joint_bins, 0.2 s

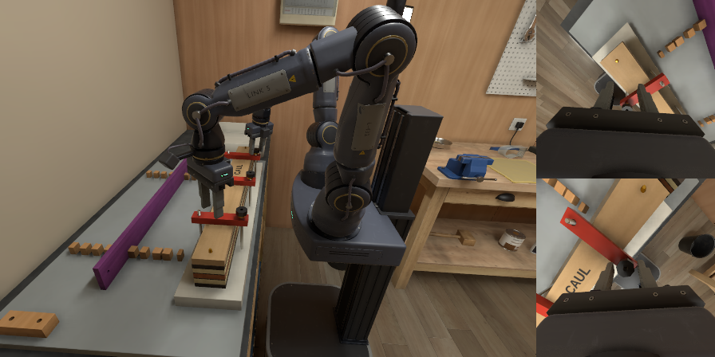R joints -16 4 -3 130 -36 52 81, 328 -219 190, 12 -12 -99, -71 -70 0, 42. L joints -5 7 -10 106 -21 67 49, 389 298 250, 0 0 -100, 72 -69 0, 42. Torso joints 586. Base. Camera 255 778 590, 2 -88 -47, -100 -4 4

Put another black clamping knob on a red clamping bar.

131 126 126 117 133 137 118 106 128 128 128 128 128 128 128 98 128 128 128 128
